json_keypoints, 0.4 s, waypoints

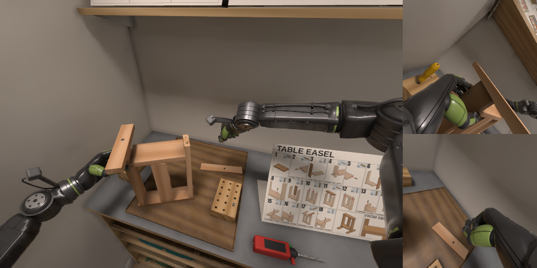R 572 -222 206, 2 6 -100, 99 -13 1, 0, tips 35 65 102, 21 42 64, 6 40 64, -10 38 59, -22 37 54. L 514 138 252, 0 -100 0, -100 0 -2, 53, tips 16 -14 124, 21 -82 125, 4 -82 125, -12 -82 121, -27 -77 109. Base. Head -13 38. Camera 107 -19 640, 77 -17 -61, -22 -98 0
{"right": {"points": [569.6, -229.1, 326.2, 561.6, -221.2, 206.3, 581.5, -223.7, 206.5], "thumb": [34.9, 65.1, 101.9], "index": [20.5, 42.0, 63.7], "middle": [5.5, 40.4, 63.5], "ring": [-10.0, 37.6, 58.6], "little": [-22.3, 37.0, 54.1]}, "left": {"points": [514.6, 258.1, 251.9, 477.5, 138.2, 251.7, 550.6, 137.9, 252.9], "thumb": [15.6, -13.8, 124.0], "index": [20.6, -81.8, 125.4], "middle": [3.8, -82.0, 125.3], "ring": [-12.4, -82.2, 121.5], "little": [-27.4, -77.2, 109.1]}, "base": [0.0, 0.0, 0.000], "head": [-0.222, 0.659]}

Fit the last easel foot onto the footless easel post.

{"right": {"points": [592.7, -218.8, 185.4, 586.9, -211.4, 65.4, 605.8, -217.9, 65.7], "thumb": [34.5, 65.3, 101.8], "index": [20.5, 42.2, 64.5], "middle": [5.5, 40.4, 63.4], "ring": [-9.8, 37.6, 58.6], "little": [-21.9, 37.2, 54.2]}, "left": {"points": [514.9, 257.8, 251.0, 485.1, 137.9, 251.1, 543.4, 137.6, 251.8], "thumb": [18.6, -65.8, 104.0], "index": [21.6, -51.8, 119.4], "middle": [4.8, -63.7, 120.0], "ring": [-13.4, -74.2, 120.5], "little": [-27.5, -77.0, 109.1]}, "base": [-0.2, 0.0, 0.000]}
